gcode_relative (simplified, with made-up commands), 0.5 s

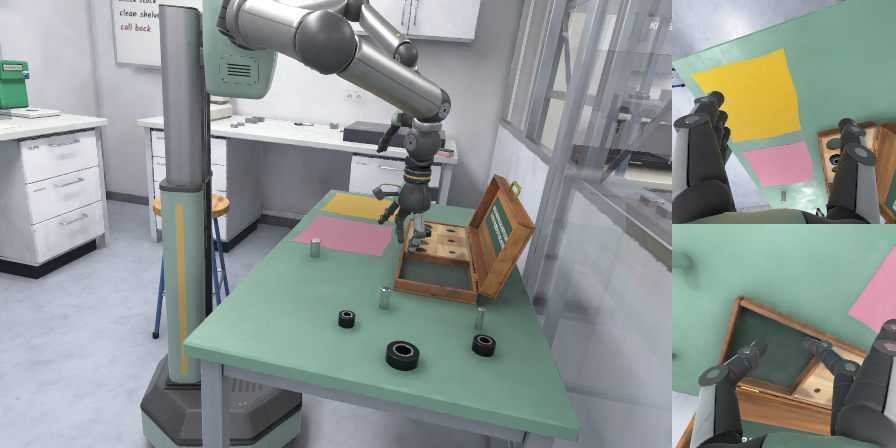R 465 -399 93, -1 4 -100, -21 98 4, 38, tips 0 -29 145, 23 103 129, 0 27 147, -23 103 129. L 571 169 204, 0 0 -100, 79 -61 0, 126, tips 0 76 145, 23 -74 147, 0 -74 147, -23 -74 147. Base. Camera 183 -1344 465, 11 94 -33, 99 -9 8

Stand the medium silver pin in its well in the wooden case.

T1 G91 G1 X-50.5 Y-102.4 Z-0.1 A0.0 B0.0 C0.0 S38.0
